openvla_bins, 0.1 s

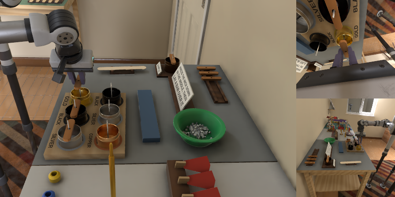R -216 -58 809, -7 49 87, -100 0 -7, 17. Base. Camera 529, 5 -82 -57

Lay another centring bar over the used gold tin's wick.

128 133 131 128 128 128 0 128 128 128
